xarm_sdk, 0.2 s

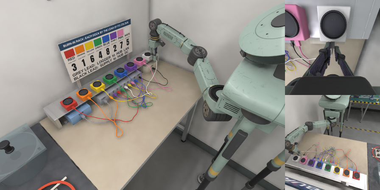R 820 -266 961, -1 0 -100, 3 -100 0, 11. Base. Camera 150 638 1582, 49 -56 -67, -76 -66 -1
arm.set_servo_cartesian([819.9, -265.6, 961.4, -179.8, 0.5, 1.9])
arm.set_gripper_position(80)
base.move(0.0, 0.0, 0.0)

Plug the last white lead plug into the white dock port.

arm.set_servo_cartesian([822.3, -265.7, 961.4, -179.9, 0.0, 1.8])
arm.set_gripper_position(44)
base.move(0.1, 0.0, 0.0)
